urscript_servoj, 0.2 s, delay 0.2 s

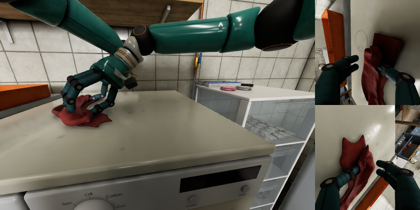R joints 101 39 -71 88 117 -56 -81, 461 122 35, -26 67 -70, -67 40 63, 40, tips 0 -29 145, 12 28 146, -12 28 146. L joints 118 20 -108 35 -96 105 -52, 644 201 34, -4 73 -69, 4 -68 -73, 39, tips 0 27 144, 12 -28 147, -12 -28 147. Torso joints 400. Base. Head -10 18. Camera 189 -16 120, 94 -16 -31, -17 -99 0
servoj([1.7646, 0.6790, -1.2435, 1.5330, 2.0496, -0.9801, -1.4081]) # right
rq_move(174) # right
set_thumb([0.000, -0.029, 0.145]) # right
set_index([0.012, 0.028, 0.146]) # right
set_middle([-0.012, 0.028, 0.146]) # right
servoj([2.0660, 0.3439, -1.8850, 0.6074, -1.6758, 1.8252, -0.8990]) # left
rq_move(177) # left
set_thumb([0.000, 0.027, 0.144]) # left
set_index([0.012, -0.028, 0.147]) # left
set_middle([-0.012, -0.028, 0.147]) # left
set_torso([0.400])
set_base([0.000, 0.000, 0.0000])
set_head([-0.1730, 0.3132])

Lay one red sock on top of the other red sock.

servoj([1.7768, 0.7504, -1.2073, 1.5743, 2.0713, -1.0397, -1.4210]) # right
rq_move(175) # right
set_thumb([0.000, -0.029, 0.146]) # right
servoj([2.1029, 0.3241, -1.8662, 0.6012, -1.6715, 1.8259, -0.8282]) # left
rq_move(158) # left
set_thumb([0.000, 0.036, 0.147]) # left
